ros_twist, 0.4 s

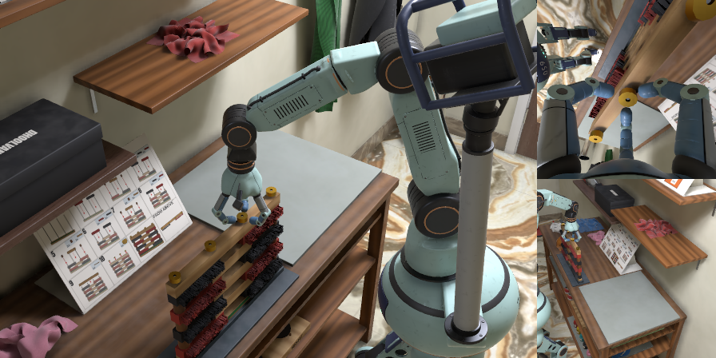R 412 57 286, 0 1 -100, 90 -43 0, 37, tips 0 -27 132, 23 13 132, -23 13 132. Base. Camera 191 1180 1289, 11 -78 -61, -99 -14 -1

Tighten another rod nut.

twist: {linear: {x: 0.000, y: 0.000, z: -0.007}, angular: {x: 0.00, y: 0.00, z: 0.00}}
gripper: {position: 0.037}
thumb: {thumb_x: 0.000, thumb_y: 0.000, thumb_z: 0.000}
index: {index_x: 0.000, index_y: 0.000, index_z: 0.000}
middle: {middle_x: 0.000, middle_y: 0.000, middle_z: 0.000}
cmd_vel: {linear: {x: 0.000, y: 0.000}, angular: {z: 0.000}}
